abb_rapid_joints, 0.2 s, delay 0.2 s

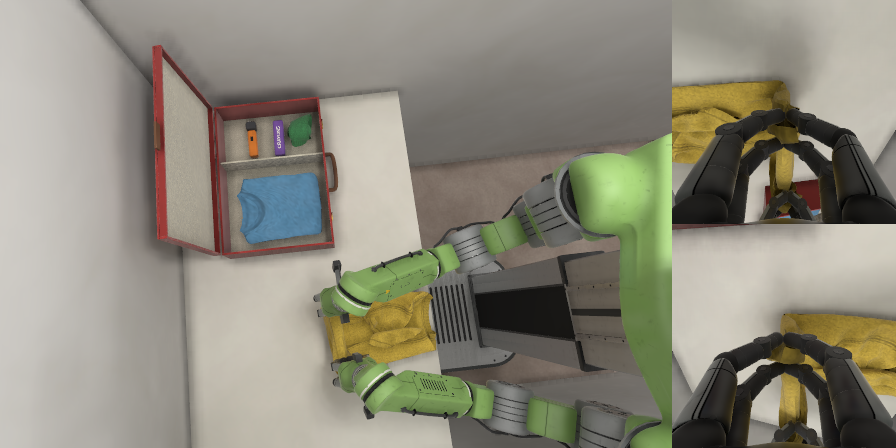R joints -15 -14 62 71 131 134 -38, 515 -83 137, 21 6 -98, -98 -5 -21, 0, tips 19 -8 145, 18 7 145, -18 5 144, -18 -5 144. L joints -17 -22 70 70 131 132 -26, 491 75 138, 21 -5 -98, 98 9 20, 0, tips 18 10 145, 18 -6 144, -18 -6 144, -18 7 144. Torso joints 751. Base. Camera 499 -71 1257, -2 -19 -98, -99 11 -1
T_ROB_R: MoveAbsJ [-14.9,-14.5,61.9,70.8,130.6,133.7,-37.9], vmax, fine, tool0;
T_ROB_R: g_MoveTo 0.0;
T_ROB_R: Set_thumb [19.0,-7.7,144.9];
T_ROB_R: Set_index [18.4,7.0,145.0];
T_ROB_R: Set_middle [-18.4,5.1,144.3];
T_ROB_R: Set_ring [-18.4,-4.7,144.4];
T_ROB_L: MoveAbsJ [-17.4,-22.5,69.9,69.6,130.6,132.0,-26.5], vmax, fine, tool0;
T_ROB_L: g_MoveTo 0.0;
T_ROB_L: Set_thumb [18.4,9.5,145.1];
T_ROB_L: Set_index [18.4,-6.5,144.0];
T_ROB_L: Set_middle [-18.4,-6.0,144.2];
T_ROB_L: Set_ring [-18.4,6.9,144.0];
Set_torso [750.8];
Set_base [0.0,0.0,0.0];

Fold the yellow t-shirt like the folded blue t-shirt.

T_ROB_R: MoveAbsJ [-14.7,-13.3,61.2,69.9,131.0,133.2,-37.7], vmax, fine, tool0;
T_ROB_R: Set_thumb [18.9,10.9,134.2];
T_ROB_R: Set_index [18.4,-20.5,128.2];
T_ROB_R: Set_middle [-18.4,-20.6,128.4];
T_ROB_R: Set_ring [-18.4,21.0,127.7];
T_ROB_L: MoveAbsJ [-17.1,-21.3,69.3,68.6,130.9,131.7,-26.4], vmax, fine, tool0;
T_ROB_L: Set_thumb [18.3,-9.5,135.0];
T_ROB_L: Set_index [18.4,19.2,129.1];
T_ROB_L: Set_middle [-18.4,19.8,129.3];
T_ROB_L: Set_ring [-18.4,-18.7,129.2];
Set_base [-106.7,-7.1,0.1];
